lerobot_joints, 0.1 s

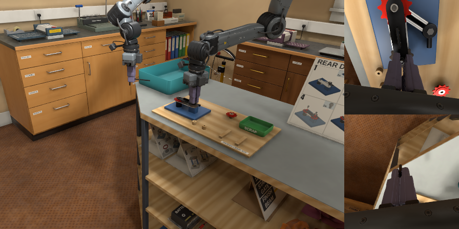R joints 39 27 -52 65 -74 -42 -15, 490 -225 992, 1 0 -100, -86 -51 -1, 4. L joints 1 -7 -31 77 35 -80 69, 381 41 943, 0 0 -100, -95 31 0, 9. Torso joints 727. Base. Camera 1254 641 1409, -69 -56 -46, -65 76 4
{"right_j1.pos": 38.6, "right_j2.pos": 27.3, "right_j3.pos": -52.4, "right_j4.pos": 65.3, "right_j5.pos": -73.6, "right_j6.pos": -42.3, "right_j7.pos": -14.8, "right_grip.pos": 5, "left_j1.pos": 1.0, "left_j2.pos": -7.4, "left_j3.pos": -30.9, "left_j4.pos": 77.2, "left_j5.pos": 34.7, "left_j6.pos": -80.1, "left_j7.pos": 68.8, "left_grip.pos": 9, "t1.pos": 726.7, "forward.pos": 0.0, "left.pos": 0.0, "turn_left.pos": 0.0}

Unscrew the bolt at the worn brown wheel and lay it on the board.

{"right_j1.pos": 38.6, "right_j2.pos": 27.3, "right_j3.pos": -52.4, "right_j4.pos": 65.3, "right_j5.pos": -73.6, "right_j6.pos": -42.3, "right_j7.pos": -14.8, "right_grip.pos": 0, "left_j1.pos": 1.1, "left_j2.pos": -8.3, "left_j3.pos": -31.3, "left_j4.pos": 76.8, "left_j5.pos": 39.8, "left_j6.pos": -79.7, "left_j7.pos": 73.5, "left_grip.pos": 5, "t1.pos": 726.7, "forward.pos": 0.0, "left.pos": 0.0, "turn_left.pos": 0.0}
